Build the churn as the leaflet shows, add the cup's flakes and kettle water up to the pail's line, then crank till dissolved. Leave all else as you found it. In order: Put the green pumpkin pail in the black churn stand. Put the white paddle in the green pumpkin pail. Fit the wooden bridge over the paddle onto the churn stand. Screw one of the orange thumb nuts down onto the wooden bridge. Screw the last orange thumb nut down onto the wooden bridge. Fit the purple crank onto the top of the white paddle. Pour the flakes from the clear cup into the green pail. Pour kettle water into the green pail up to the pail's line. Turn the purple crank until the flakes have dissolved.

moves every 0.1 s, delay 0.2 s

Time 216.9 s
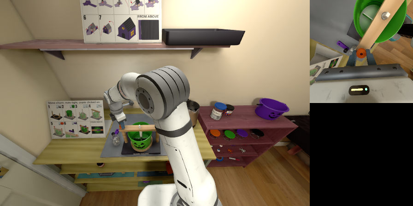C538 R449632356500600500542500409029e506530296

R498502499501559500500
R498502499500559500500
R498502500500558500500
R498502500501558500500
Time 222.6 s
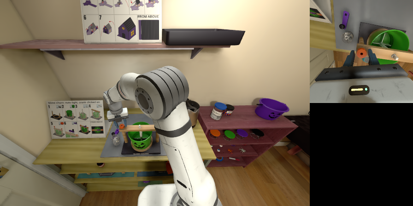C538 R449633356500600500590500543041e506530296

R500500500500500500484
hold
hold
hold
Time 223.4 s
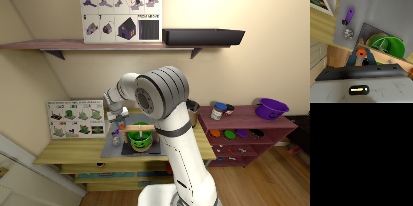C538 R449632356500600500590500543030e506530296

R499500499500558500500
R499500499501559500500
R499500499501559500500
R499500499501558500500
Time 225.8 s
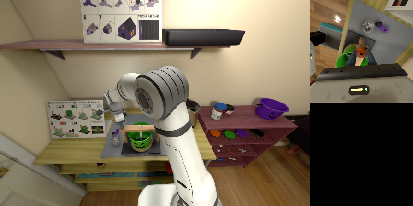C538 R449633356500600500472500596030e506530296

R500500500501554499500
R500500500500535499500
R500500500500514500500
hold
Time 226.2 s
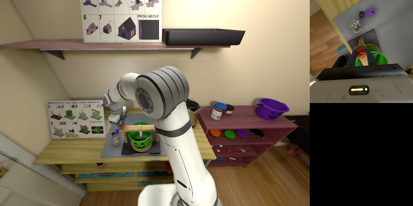C538 R449633356500600500547500588030e506530296

hold
R500500500501500500511
hold
hold
R500499500500500500500
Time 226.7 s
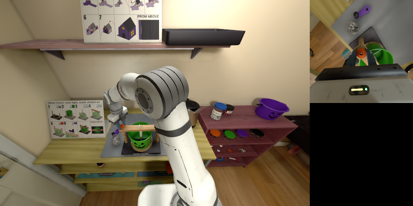C538 R449633356500600500552500586037e506530296

R500499500500496500500
R500500500500477500500
R500500500500456500500
R500500500500445500500
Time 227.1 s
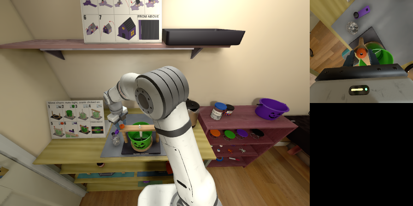C538 R449633356500600500547500588041e506530296

R500500500499443500500
R500500499499442500500
R500500500500442500500
R500499500500442500500
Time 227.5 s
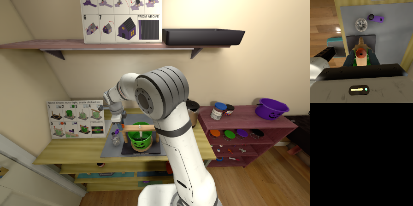C538 R449633356500600500473500596041e506530296

R500499500499442500500
R500500500499442500500
R500500500500442500500
R500500499500442500500
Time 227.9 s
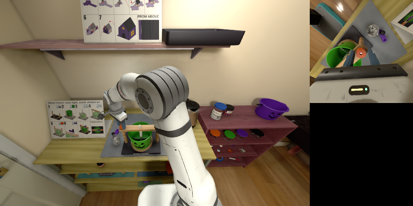C538 R449633356500600500411500546041e506530296

R500500499500442500500
R500500500499442500500
R500500501499442500500
R500500500500442500500
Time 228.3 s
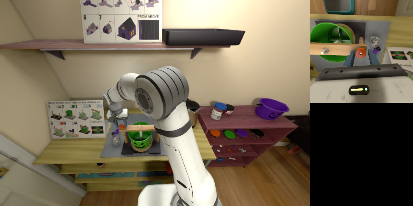C538 R449633356500600500406500466041e506530296

R500500500500443500500
R501499500500443500500
R501500500499442500500
R500500500500442500500
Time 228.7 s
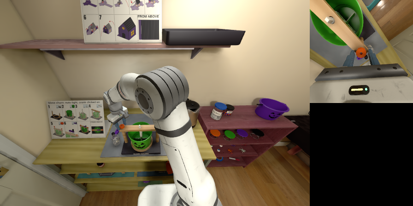C538 R449633356500600500461500408041e506530296

R500500500500442500500
R500499500500442500500
R500500500499442500500
R500500500500442500500
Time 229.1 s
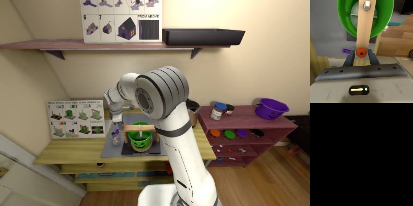C538 R449633356500600500550500413041e506530296

R500500500500442500500
R500499499500442500500
R500500500499442500500
R500500500499442500500
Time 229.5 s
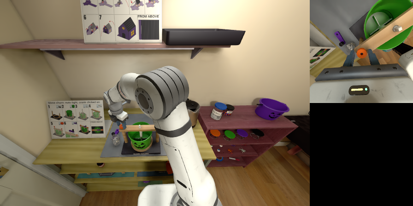C538 R449633356500600500595500468041e506530296

R500500500500446500500
R500499499500465500500
R500499500500486500500
hold
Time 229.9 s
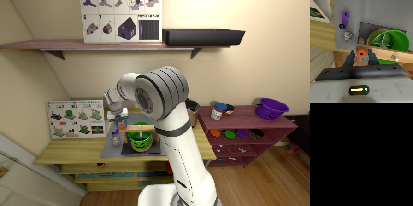C538 R449633356500600500590500543041e506530296

R500500500500500500484
hold
hold
hold
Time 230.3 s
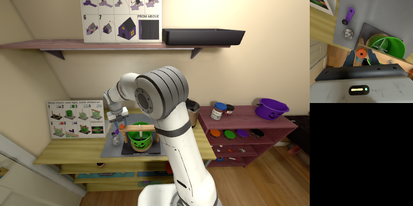C538 R449633356500600500588500548039e506530296

hold
hold
R500500500500504500500
R500500500500523500500
R500500500500544500500
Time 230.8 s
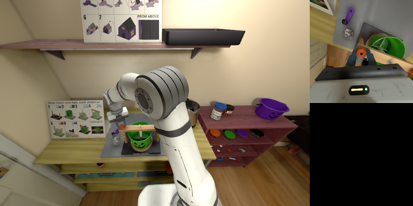C538 R449633356500600500588500548031e506530296

R500500500501555500500
R500500500501558500500
R499500500501558500500
R499500500501558500500
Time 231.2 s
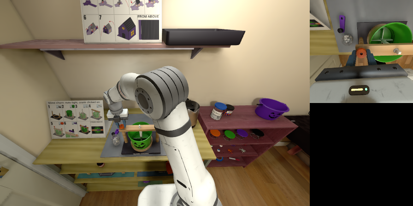C538 R449633356500600500598500479031e506530296

R499500500501558500500
R499500500501558500500
R499500500501558500500
R499500500501558500500
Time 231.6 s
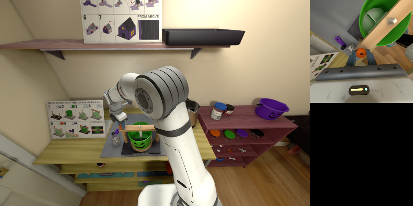C538 R449633356500600500559499419031e506530296

R499500500501558500500
R499500500501558500500
R499500500501558500500
R499500500501558500500
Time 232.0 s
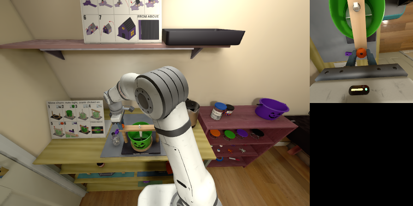C538 R449633356500600499481499402031e506530297

R499500500501558499500
R499500501501558499500
R499500501501558499500
R499500501501558499500
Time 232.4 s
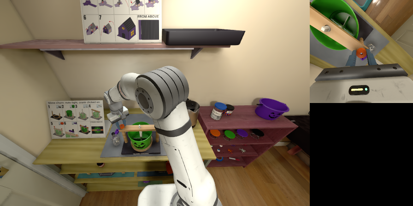C538 R449633356500600499415499447031e506530297

R499500501501558499500
R500500501501558499500
R500500501501557499500
R500500501501557499500
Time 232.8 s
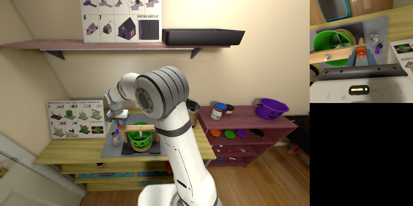C538 R449633356499600499403499526031e506530296

R500500501501558499500
R500500501500558499500
R500500500500558500500
R500500500500558500500
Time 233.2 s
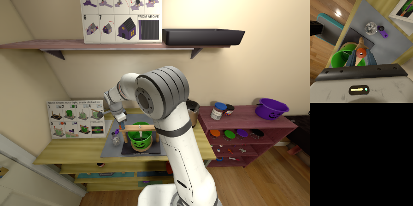C538 R449633356500600500453500588030e506530296

R500500500500558500500
R500500500500554500500
R500500500500535499500
R500500500500515499500
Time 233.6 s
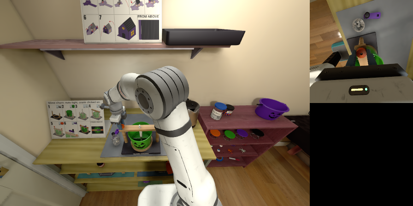C538 R449633356500600500532500595030e506530296

hold
R500500500501500500500
hold
hold
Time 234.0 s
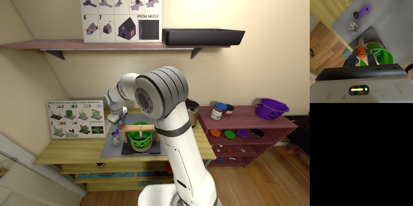C538 R449633356500600500552500586030e506530296

R500500500500500500510
hold
hold
hold
R500500500501496500500
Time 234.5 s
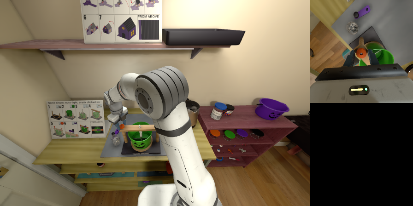C538 R449633356500600499552501586040e506530296

R500500500500479500500
R500500500500460500500
R500500500500449500500
R500499500500447500500
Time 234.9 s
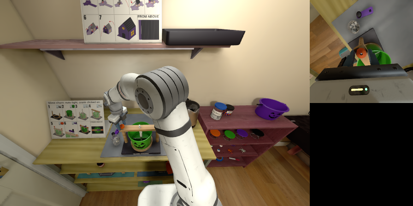C538 R449633356500600500526500597040e506530296

R500499499499447500500
R500500500499447500500
R500500500500447500500
R500500500500447500500
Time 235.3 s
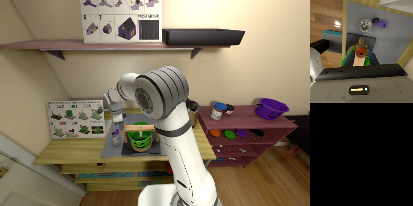C538 R449633356500600500453500588040e506530296

R500500500500447500500
R500500500499447500500
R500500500499446500500
R500499500500446500500
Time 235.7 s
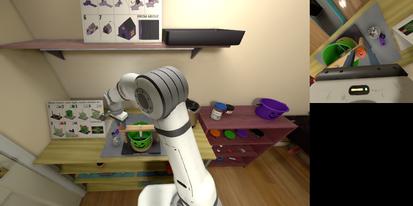C538 R449633356500600500405500532040e506530296

R500500500500447500500
R500500500500447500500
R500500500499447500500
R500499500500447500500
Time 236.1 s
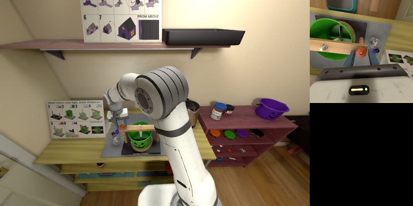C538 R449633356500600500414500450040e506530296

R500500500500447500500
R500500499500450500500
R500500500499468500500
R500499500500487500500
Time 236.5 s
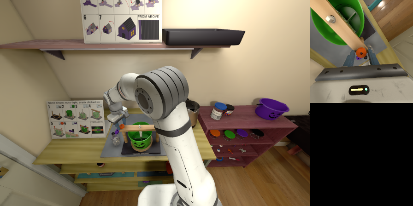C538 R449633356500600500461500408040e506530296

hold
R500500499500500500479
hold
hold
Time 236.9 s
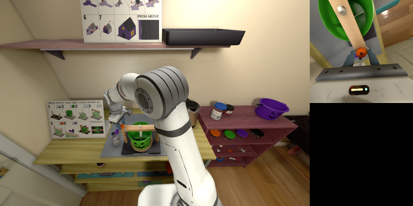C538 R449633356500600500472500404040e506530296

hold
hold
hold
R500500500
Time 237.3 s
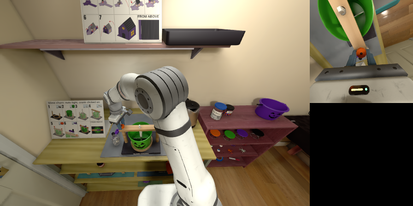C538 R449633356500600500472500404028e506530296

R501504500
R501507500500504500500
R500508500500521500500
R500508500500540500500
R500508500500550500500
R500508500500553500500
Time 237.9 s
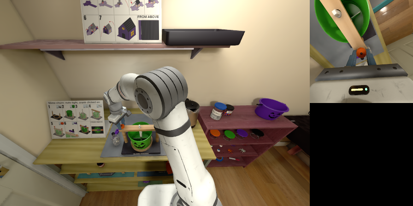C538 R448633356500600500447500415028e505531297

R500509500501554500500
R500509499501554500500
R500509499500553500500
R500509499500553500500
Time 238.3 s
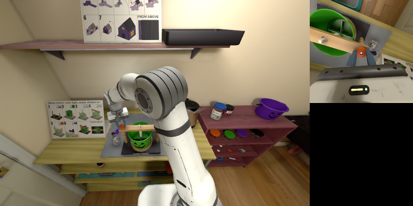C538 R449633356500600500403500474028e506530297

R500509499500554500500
R499509499500554500500
R499509499500554499500
R499509499500551500500
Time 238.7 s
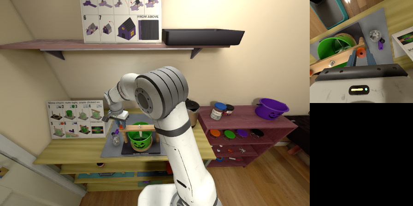C538 R449633356500600500416500554028e506530297

R499509499500534500500
R499509500500516500500
hold
hold
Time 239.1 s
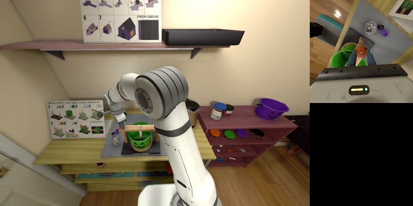C538 R449633356500600500440499580028e506530297

R499509500500517500500
R499509500500527500500
R499509500499523500500
hold
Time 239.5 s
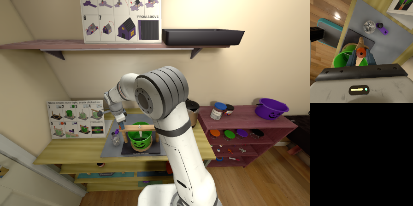C538 R449633356500600501453499588028e506530297

hold
hold
R499505500500502500500
R499501500500500499515
R499500500
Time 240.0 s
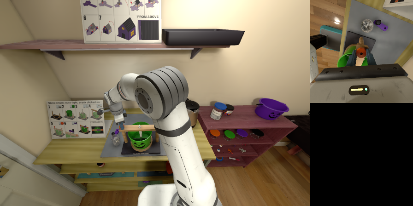C538 R449633356500600500459500591029e506530297

R499500500500500500500
hold
hold
hold
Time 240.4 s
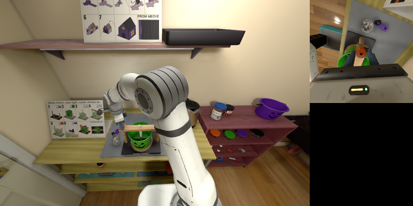C538 R449633356500600500458500591044e506530296

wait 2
R500494500
R500488500500499500506
R499481501500496500500
R498479502500491500500
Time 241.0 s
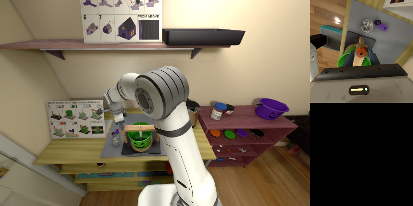C538 R449631356500600500458500591044e507530296

R494485506500480500500
R491495508500470500500
R489504510499462500500
R489507512499459500500
